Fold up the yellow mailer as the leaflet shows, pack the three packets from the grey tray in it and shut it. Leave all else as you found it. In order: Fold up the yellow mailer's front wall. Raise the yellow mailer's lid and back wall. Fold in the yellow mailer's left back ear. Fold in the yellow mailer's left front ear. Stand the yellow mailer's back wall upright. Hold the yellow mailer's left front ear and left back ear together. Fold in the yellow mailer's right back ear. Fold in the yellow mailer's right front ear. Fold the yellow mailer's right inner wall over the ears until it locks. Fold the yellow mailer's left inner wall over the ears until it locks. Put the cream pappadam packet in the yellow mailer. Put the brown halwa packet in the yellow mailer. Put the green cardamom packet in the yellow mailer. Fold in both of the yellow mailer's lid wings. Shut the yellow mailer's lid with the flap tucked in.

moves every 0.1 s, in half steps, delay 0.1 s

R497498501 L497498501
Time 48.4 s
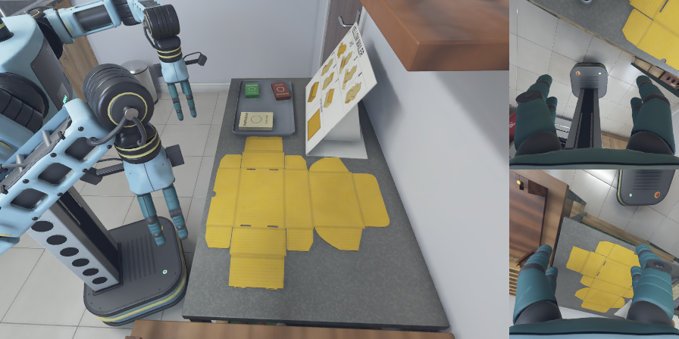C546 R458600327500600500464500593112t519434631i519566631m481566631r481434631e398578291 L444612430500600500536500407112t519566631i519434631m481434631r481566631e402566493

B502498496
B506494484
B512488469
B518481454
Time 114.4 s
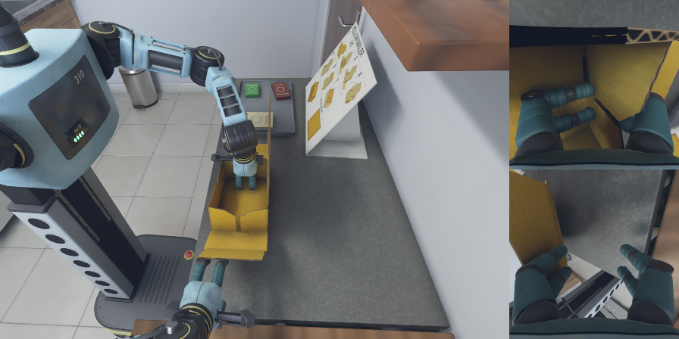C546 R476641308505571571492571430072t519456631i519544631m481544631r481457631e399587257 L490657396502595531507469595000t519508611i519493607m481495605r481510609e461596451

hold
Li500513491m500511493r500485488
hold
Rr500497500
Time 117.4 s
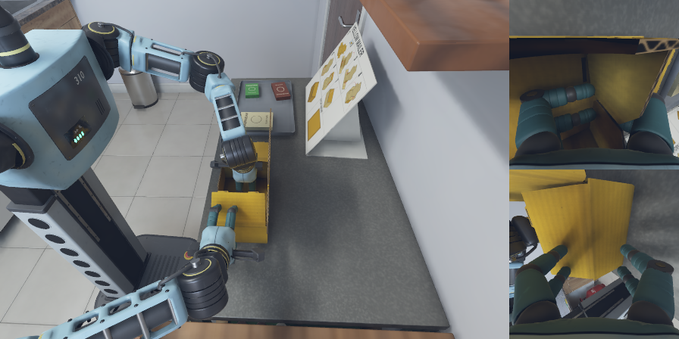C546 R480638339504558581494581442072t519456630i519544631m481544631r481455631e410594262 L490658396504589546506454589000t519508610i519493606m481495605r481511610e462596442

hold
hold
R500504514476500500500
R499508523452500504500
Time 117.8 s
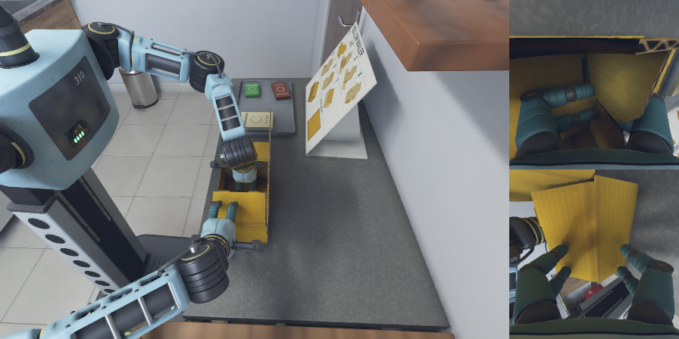C546 R480638341504561579494579439072t519456631i519544631m481544631r481456631e411594263 L490658396504589546506454589000t519508610i519493606m481495605r481511610e462596442

R500512529433500503500
R500514524427500501500
R501520513422500501500 L499512509504500501500
R502524504420500501500 L499512509502500501500
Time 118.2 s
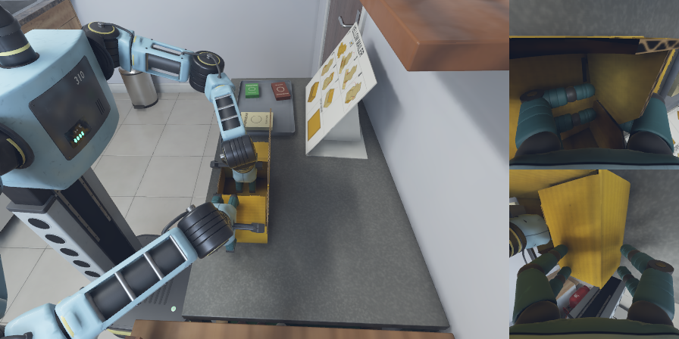C546 R480640344502583555493555417072t519456631i519544631m481544631r481456631e419591266 L490658396504589546506454589000t519508610i519493606m481495605r481511610e462596442

R502528497420502501500 L499512509497500501500
R503530492424502502500 L499512509496500499500
R502522494447500500500t500501499 L499512509497500501500
hold
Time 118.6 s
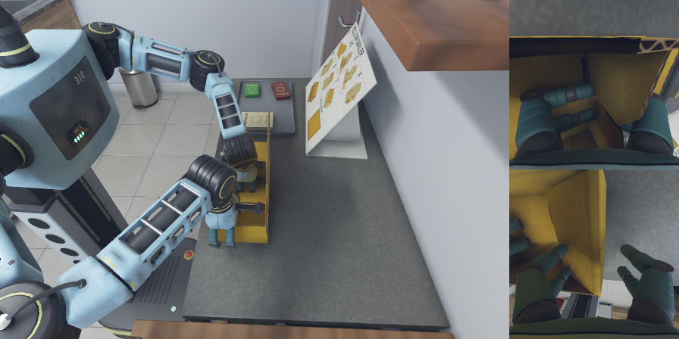C546 R480645343500599512491512401073t519455631i519544631m481544631r481456631e433588276 L490658396504590543507457590000t519508610i519494605m481496605r481511610e462596444

Li500512494m500510493r500484486
hold
hold
Rt500501501
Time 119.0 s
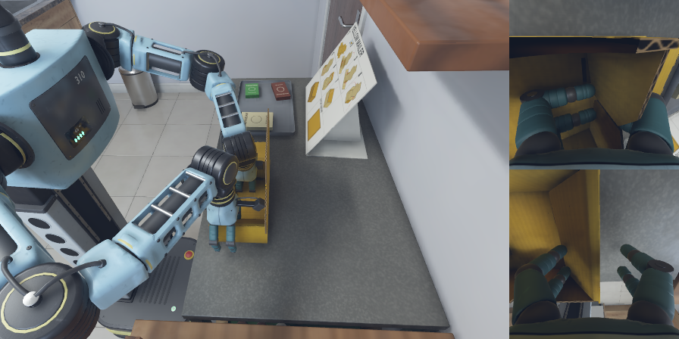C546 R480647342500600500492500400072t519455630i519544631m481544631r481455631e436588279 L490658396503591542507458590000t519508610i519494605m481496605r481510610e462596444

R499502502t500501500i500495491m500495492
R498508503
R495514504i500495491m500496491r500499500
R497516505i500495492m500495492
R498514503i500494493m500495493
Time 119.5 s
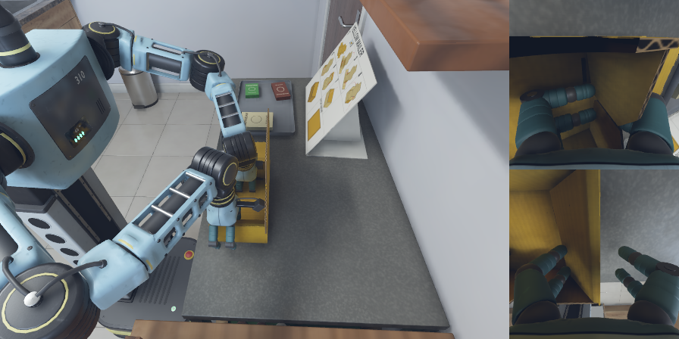C546 R480648342500600500492500400067t519456630i519539623m481539624r481455631e436588280 L490658396503591542507458590000t519508610i519494605m481496605r481510610e462596444

R499510502i500494494m500494494
R499510502i500493494m500493494
R499510502i500494495m500494494
R501510503i500495496m500495495
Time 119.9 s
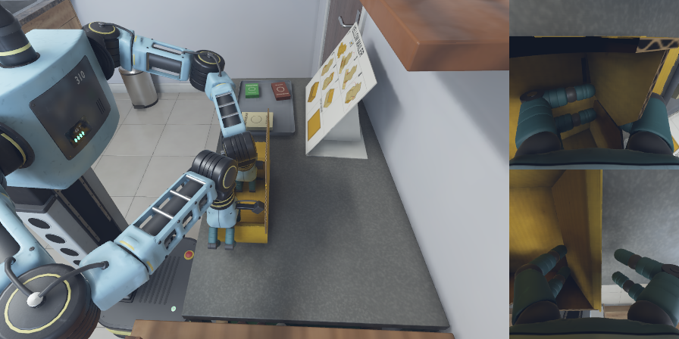C546 R479650342500600500492500400060t519456630i519531615m481532616r481454631e436589280 L490658396503591542507458590000t519508610i519494605m481496605r481510610e462596444

R501508503i500497497m500496496
R501506503i500498497
R499506502i500498498m500497498
R499506502i500497498m500497498
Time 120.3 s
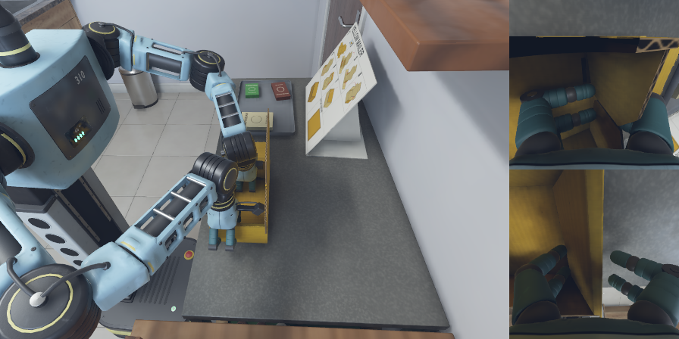C546 R479651342501600500492500400055t519456630i519526611m481527611r481454631e436590280 L490658396503591542507458590000t519508610i519494605m481496605r481510610e462596444

R499506502i500496499m500496499
R499506502i500496499m500496499
R499506502i500495500m500495500
R499506502i500495500m500495500 Li500511495m500511493r500484485
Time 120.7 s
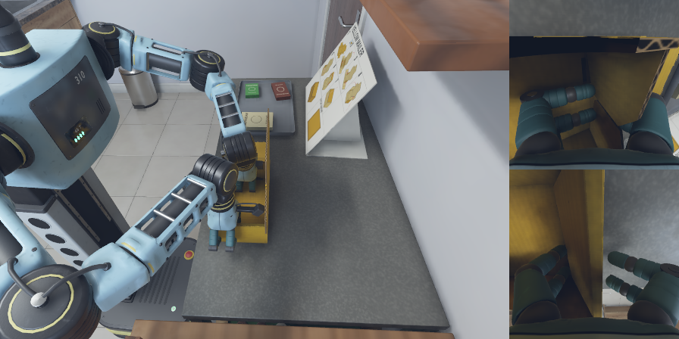C546 R479652342501600500492500400051t519456630i519523609m481523609r481454631e436590280 L490658396503591542507458590000t519508610i519494605m481496605r481510610e462596444

R501506503i500495500m500495500
R501506503i500495500m500495500
Ri500495500m500495500e503494502
Ri500495500m500495500
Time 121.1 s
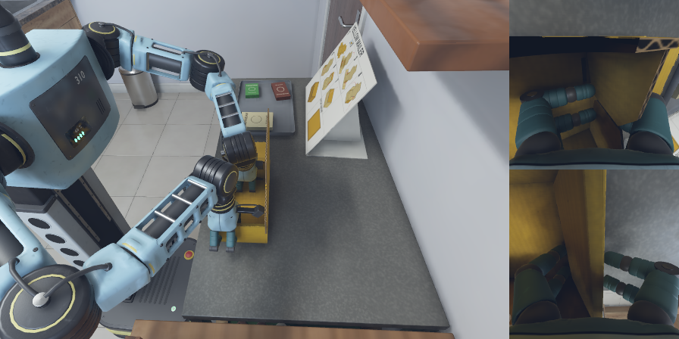C546 R479653342500600500492500400045t519455630i519517609m481517609r481454631e436591280 L490658396503591542507458590000t519508610i519494605m481496605r481510610e462596444

R500504500i500495500m500500499
Rt500504500i500498499m500498499r500504500
R501504503t500514499i500493494m500492494r500520499
Rt500523497i500488490m500486490r500535495
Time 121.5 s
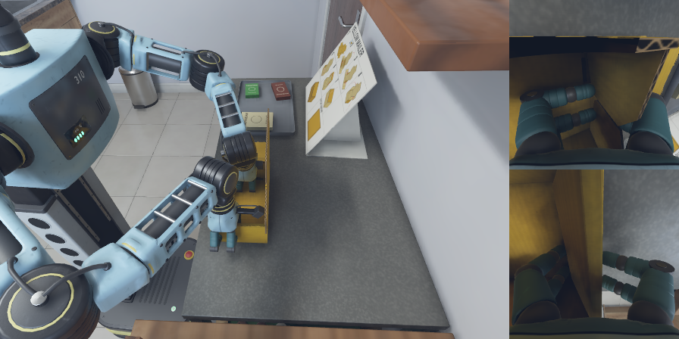C546 R479653342500600501492501400042t519455630i519513609m481515609r481453631e436590280 L490658396503591542507458590000t519508610i519494605m481496605r481510610e462596444

Rt500525495i500485487m500484487r500541491
Rt500515497i500485487m500484487r500533492
Rt500513494i500485488m500484488r500523495
Rm500486489r500519496
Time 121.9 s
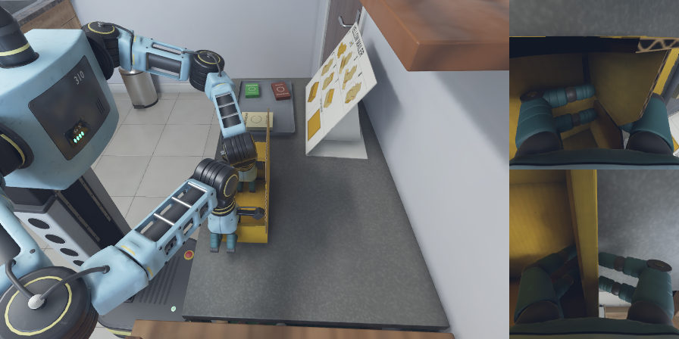C546 R479654342500600502492502400020t519473628i519509607m481510607r481474629e435590279 L490658396503591542507458590000t519508610i519494605m481496605r481510610e462596444

Rt500507496i500489491m500488490
Rt500503495i500491493m500489492r500513494
Rt500503495 L498510506
R500500507496500499500m500490491r500512494
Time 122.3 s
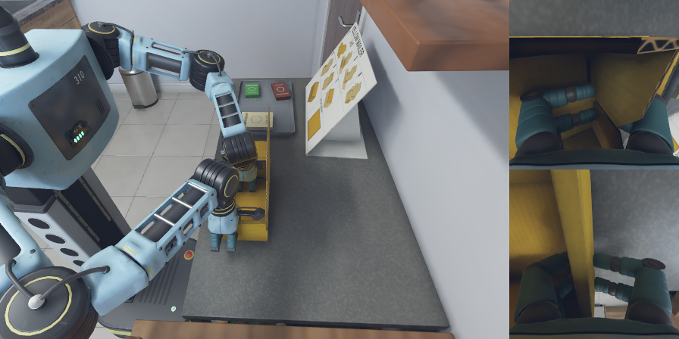C546 R479654342500600502492502400009t519479624i519504605m481505605r481480627e435590279 L490658396503591542507458591000t519508610i519494605m481496604r481510609e462596445

Rt500501499m500491492
Rr500510496
Rt500499500i500494495m500493494r500508497
R499496509t500499500i500498498m500497497r500503499 Lt500489491i500511496m500511492
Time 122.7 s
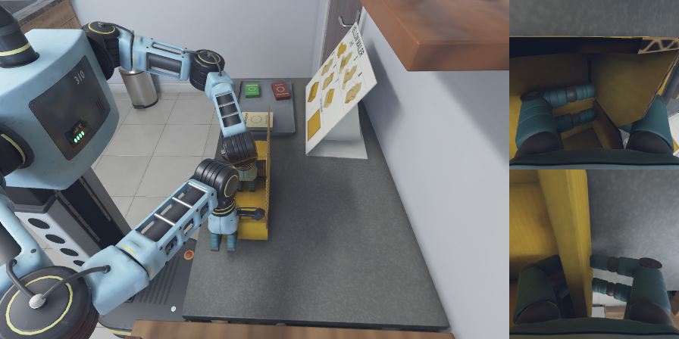C546 R479654342500600501491501400005t519480621i519501603m481502604r481483625e435590279 L490658396503591542507458591000t519508610i519494605m481496604r481510609e462596445

R499492512t500500501i500501501m500501501r500499502
R500482514t500499506i500503500m500503500r500498505
R500474514t500501501
R499470512t500503493r500500503
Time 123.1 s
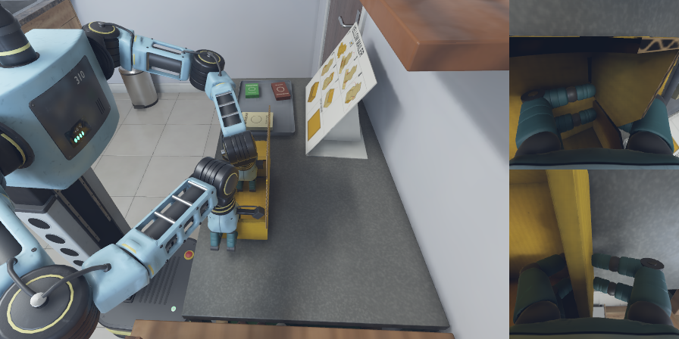C546 R479653342500600501491501400009t519479623i519504605m481505606r481481627e436590280 L490658396503591542507458591000t519508610i519494605m481496604r481510609e462596445

R500470507t500507487m500499498r500502495
R500478507t500507487r500501490
R500486507i500497497m500497497r500504484
Rt500503495r500507482
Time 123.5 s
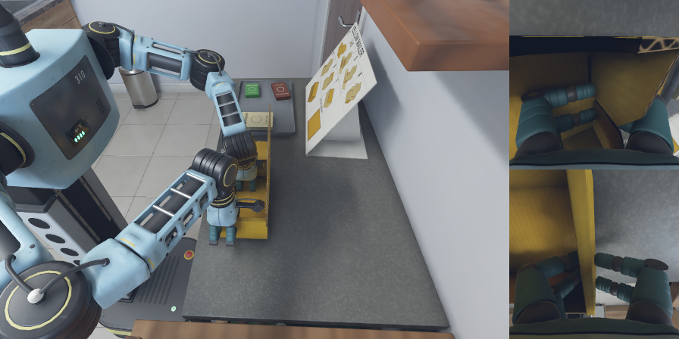C546 R479649343500600500491500400006t519484613i519507606m481508606r481482625e436588280 L490658396503591541507459591000t519508610i519494605m481496604r481510609e462596445

Rt500503496i500496496r500507486
Rm500496496
Rt500504496i500496496r500504494
Rm500496496r500505494
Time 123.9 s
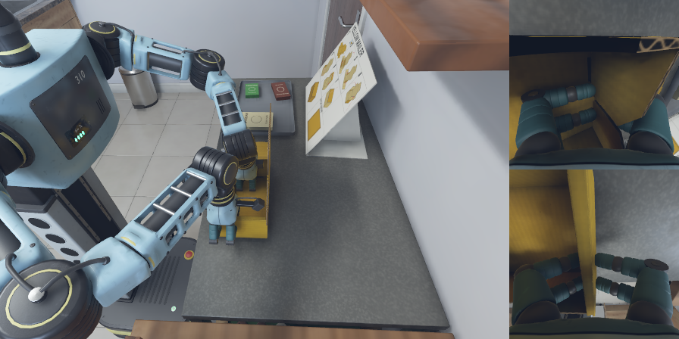C546 R479648343500600500491500400005t519486609i519507605m481508606r481486610e437588280 L490658397503591540507460591000t519508610i519494606m481496604r481510609e462596445

Ri500495496m500495496r500506494
Rt500504497r500506494
Rr500506494
Rt500505497m500494496r500507494
Ri500494496r500507493
Rr500508493
Rt500505497
Rm500493496r500509493
Rt500506497i500493495r500509492
Rr500510492
hold
Ri500492495m500492495r500511491
Rt500506497
hold
Ri500491494r500512490
Rm500491494
Rt500507496
Ri500491493r500513489
hold
Rt500507495m500491493r500513488
Ri500490492m500490493
Rr500514488
